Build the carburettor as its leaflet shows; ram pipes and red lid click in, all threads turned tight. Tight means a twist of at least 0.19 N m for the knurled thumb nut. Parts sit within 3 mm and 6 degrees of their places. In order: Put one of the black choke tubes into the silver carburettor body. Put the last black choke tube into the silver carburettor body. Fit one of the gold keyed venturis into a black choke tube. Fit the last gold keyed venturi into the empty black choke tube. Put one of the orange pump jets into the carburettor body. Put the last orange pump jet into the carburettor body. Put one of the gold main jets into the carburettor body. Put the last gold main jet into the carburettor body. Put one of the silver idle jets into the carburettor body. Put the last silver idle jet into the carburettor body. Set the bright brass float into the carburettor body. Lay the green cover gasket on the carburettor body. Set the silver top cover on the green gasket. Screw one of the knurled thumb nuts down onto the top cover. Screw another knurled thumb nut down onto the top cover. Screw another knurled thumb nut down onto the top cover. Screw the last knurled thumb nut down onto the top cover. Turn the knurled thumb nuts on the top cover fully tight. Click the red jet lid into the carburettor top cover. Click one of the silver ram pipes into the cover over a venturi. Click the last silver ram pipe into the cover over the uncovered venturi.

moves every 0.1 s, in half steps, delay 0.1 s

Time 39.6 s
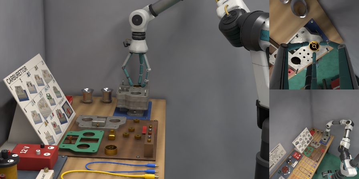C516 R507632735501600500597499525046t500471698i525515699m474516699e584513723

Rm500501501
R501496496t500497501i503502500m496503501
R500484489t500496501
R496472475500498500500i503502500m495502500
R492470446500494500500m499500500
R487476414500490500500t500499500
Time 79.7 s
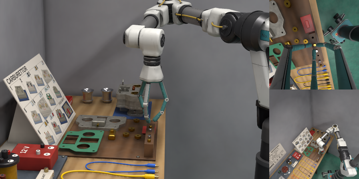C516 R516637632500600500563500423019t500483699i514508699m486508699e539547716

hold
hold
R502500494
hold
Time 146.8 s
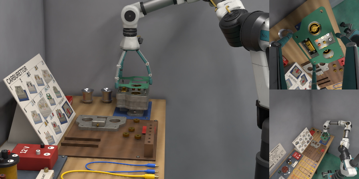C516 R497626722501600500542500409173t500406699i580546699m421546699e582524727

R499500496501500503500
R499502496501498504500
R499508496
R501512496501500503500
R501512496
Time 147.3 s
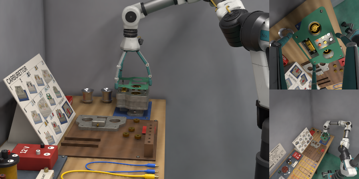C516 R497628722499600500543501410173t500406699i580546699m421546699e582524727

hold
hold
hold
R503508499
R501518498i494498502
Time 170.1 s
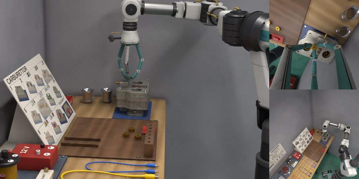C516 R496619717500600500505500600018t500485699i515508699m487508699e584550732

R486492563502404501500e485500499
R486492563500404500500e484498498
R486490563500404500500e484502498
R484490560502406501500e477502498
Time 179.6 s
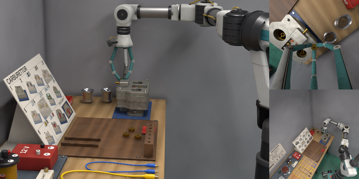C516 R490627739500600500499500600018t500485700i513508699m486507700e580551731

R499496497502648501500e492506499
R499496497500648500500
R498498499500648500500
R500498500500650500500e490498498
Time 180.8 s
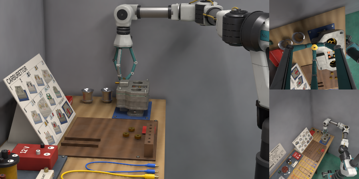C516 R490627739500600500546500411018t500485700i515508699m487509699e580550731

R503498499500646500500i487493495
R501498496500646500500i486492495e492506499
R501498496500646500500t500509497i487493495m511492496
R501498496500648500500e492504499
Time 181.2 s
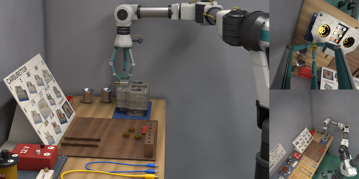C516 R490627739500600500460500408019t500485700i515508699m487508699e580550731

R501496496500648500500
R501496496500646500500e492506499
R501496496500638500500t500508498i490495497m508495497
R501496496499598502500t500503499i497498499m503498499
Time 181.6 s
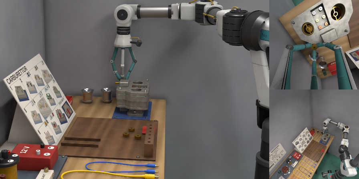C516 R490627739500600500404500473019t500484700i515508699m487508699e580550731

R501494498499542502500t500499500i501500500m500501500
R499492497500466500500t500499500i501501500m499501500
R499492497500406500500t500499500i501501500m498501500e490504498
R501492496500370500500t500498500i502501500m498501500e492510499
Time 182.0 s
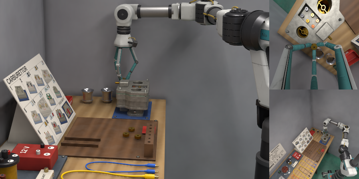C516 R490627739500600500405500470023t500482700i516509699m485509700e580549731

R503496497500356500500t500495500i504502500m496502500e492508499
R503496497500354500500t500496499i502502500
R503498499502354501500t500498499e492504499
R501498498502354501500
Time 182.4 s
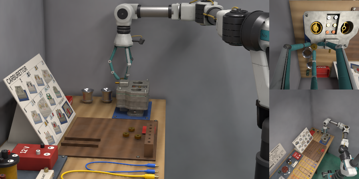C516 R490626739500600500462500407031t500477699i519511700m481511700e580550731

R501498498502354501500t500501500e492506499
R501498498500354500500
R501498496500354500500e492508499
R501498496500354500500
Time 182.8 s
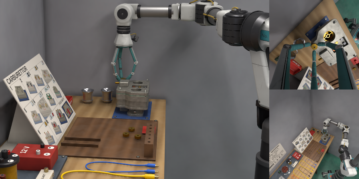C516 R490627739500600500548500412030t500478699i519511700m481511700e580550731

R503498497502352501500e492504499
R503498499502352501500
R501498498502354501500e492506499
R501496498500354500500
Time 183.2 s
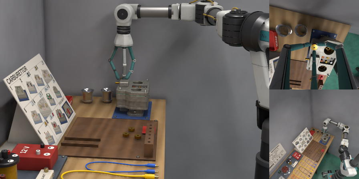C516 R490627739500600500598500482030t500478699i519511700m481511700e580550731

R501496498500354500500e492510499
R503498499500354500500
R501498496500354500500
R501498498502354501500e492504499
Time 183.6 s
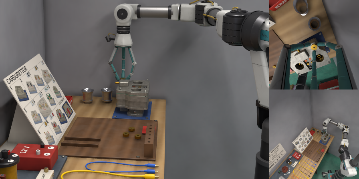C516 R490627739500600500576500565030t500478699i519511700m481511700e580551731

R501496498502354501500
R503498499500354500500e492508499
R503498499500354500500
R501498496500352500500e492506499
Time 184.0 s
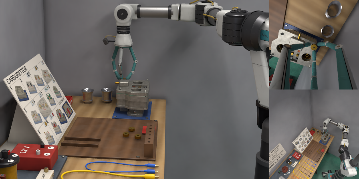C516 R490627739500600500498500600030t500478699i519511700m481511700e580551731

R501498496500352500500t500502500i498499500m503498500
R501500496500354500500t500505500i496498500m505497500e492508499
R501502498500362500500i496498500
R501500498500404500500t500505500i496497500m505497500
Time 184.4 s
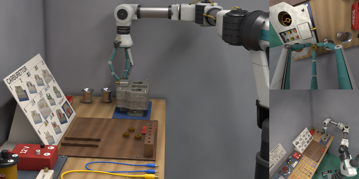C516 R490627739500600500421500562023t500481700i515509699m484509700e580552731

R503500499500450500500t500499500i496497500m501500499
Rt500499500i496497500
Rt500505499i496498499m506497498
Rt500510497i491495496m512493496
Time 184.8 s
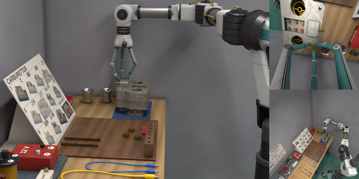C516 R490627739500600500410500543020t500482700i513508700m486508699e580551731

Rt500511497i489494495m514492496
Ri489493495
R501498498500526500500m512492496
R501498498500574500500m511492496e490504498
R501498498500616500500
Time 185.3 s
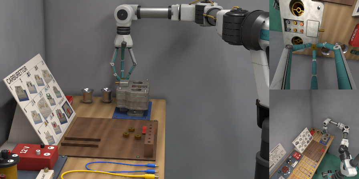C516 R490628739500600500418500557018t500483699i513507699m487509699e580551731

R501498496500638500500e492508499
R501496496500644500500
R501498496500646500500e492504499
R501498496500648500500i489493496m512491495
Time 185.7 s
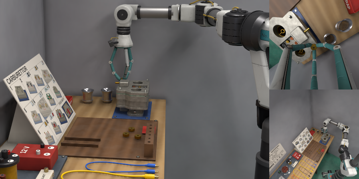C516 R490628739500600500489500599019t500483699i513508699m487509700e580551731

R501498496500648500500e492504499
R501498498500646500500t500510497i488492496m513490495
R501498496500646500500t500511497i486492495m515489494e492502499
R501498496500646500500t500513496i485491494m516488493
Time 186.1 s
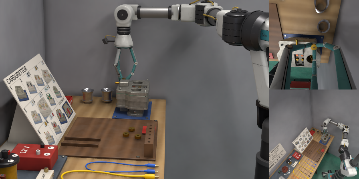C516 R490628739500600500570500571018t500483699i512508699m487509700e580551731

R501498496500648500500e492504499
R501498498500646500500t500512496i485490494
R501498498500646500500t500510497i487492495m514489494e492504499
R499498497500646500500t500511496i486491494m515488493
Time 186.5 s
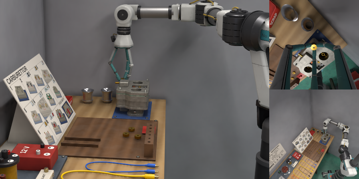C516 R490628739500600500600500491018t500484699i512508699m487509699e580551731

R499498497500648500500t500512496i485490494m516488493e492506499
R499498497500648500500
R499498497500648500500i486491494e492506499
R501498498500646500500
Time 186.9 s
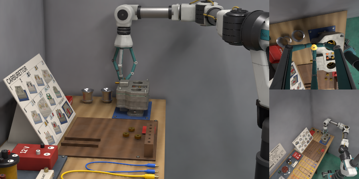C516 R490628739500600499555500417018t500484699i513508699m488509699e580551731

R499498497500646500500e490500498
R501496498500646500500
R501498498500646500500e492502499
R501496498500646500500t501510497i487492495m512489494
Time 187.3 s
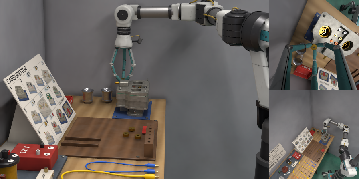C516 R490628739500600500470500405018t500484699i513508699m488509699e580550731

R501498498500648500500t501508498i489494497m510490496e492506499
R501498498500648500500i489494496
R501498498500648500500t501509497i488493495m511489495e490502498
R501496498500620500500t500505499i494497498m506495498
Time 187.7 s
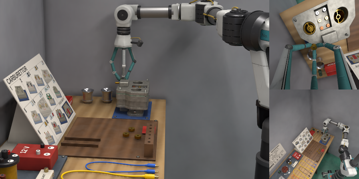C516 R490628739500600500407500463018t500483699i513508699m487508699e580550731

R503496499500572500500t500501500i501500500m500501500
R503494499500502500500t500499500i501501500m500501500
R503492499500434500500i501501500m499501500e494510500
R501492498500384500500t500498500i501501500m498500500e492508499
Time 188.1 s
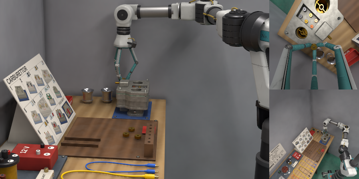C516 R490627739500600500402500479022t500482700i515509700m486510700e580549731

R501494498500362500500t500497500i502501500m497501500e492508499
R501496496500356500500t500497500i503501500
R501496496500354500500e492504499
R503498497500352500500i502501500m498501500
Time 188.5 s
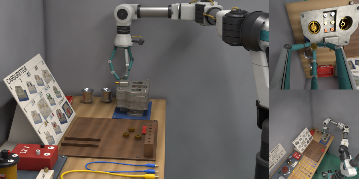C516 R490627739500600500452500412028t500478700i518511700m483511700e580550731

R503498499502352501500e492504499
R501498498502354501500m498500500
R501496498502354501500e492508499
R501496496500354500500
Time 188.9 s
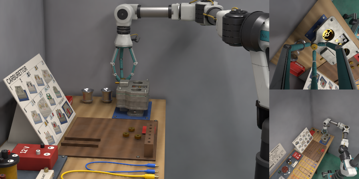C516 R490627739500600500538500407031t500478700i519511700m481511700e580550731

R503498497500354500500e492506499
R503498497500354500500
R501498498502354501500e492506499
R501498498502354501500
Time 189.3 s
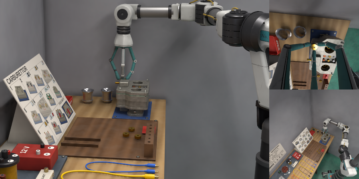C516 R490627739500600500596500471031t500478700i519511700m481511700e580550731

R501498498500354500500e492510499
R503498497500354500500
R503496497500352500500e492506499
R503498499502352501500
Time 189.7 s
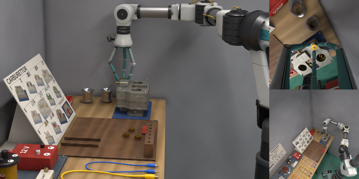C516 R490627739500600500583500556031t500478700i519511700m481511700e580551731

R501496498500354500500e490504498
R501498498500354500500
R501498498500354500500e492508499
R503498499500354500500
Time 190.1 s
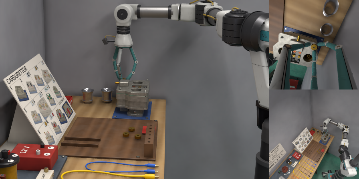C516 R490627739500600500509500600031t500478700i519511700m481511700e580551731

R503496497500354500500e492506499
R503498497500354500500t500505500i495497500m505497500
R501502496500352500500e492510499
R501502498500380500500t500505500m505497500
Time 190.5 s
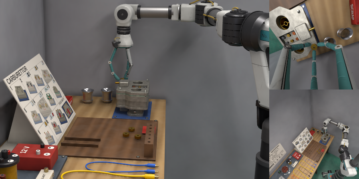C516 R490627739500600500428500570023t500482700i515509700m484509700e580551731

R501500498500428500500t500505500i495497500m501500500
R501500498500470500500t500502499i498498499m503499499
Rt500506498i493494497m509495497
Rt500509496i489491495m513493495
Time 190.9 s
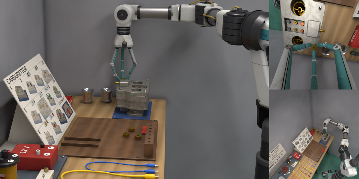C516 R490628739500600500410500543020t500483700i513509700m485508700e580552731

Ri490492496
R503498499500528500500t500512496i487490495m514492495
R503498497500574500500t500513496i486489494m514491494
R501496496500616500500m514490494e492502499
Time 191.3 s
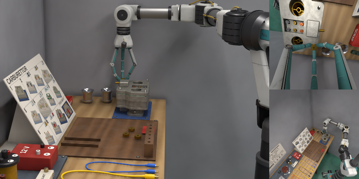C516 R490628739500600500418500557018t500484699i513508699m488509699e580551731

R501496496500638500500t500513496i484490494m514489494
R501498496500646500500i484490493m514488494e492506499
R501498496500646500500t500514495i483489492m515487493
R501498496500646500500t500515495e492504499
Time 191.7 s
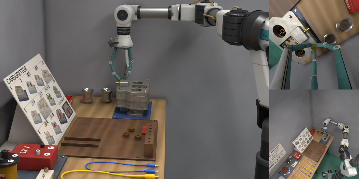C516 R490628739500600500489500599018t500484699i513508699m487508699e580551731

R501496496500646500500t500516495i482488492m517486492
R499496496500648500500i481487492m518485492e490502498
R499496496500648500500
R499496496500646500500e490502498
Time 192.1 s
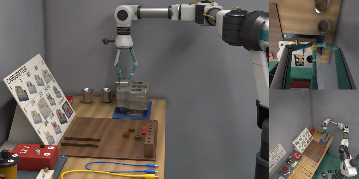C516 R490628739500600500570500571018t500484699i513508699m487508699e580551731

R499496496500646500500m517484492
R499496497500646500500e492508499
R499496497500646500500
R499498497500646500500
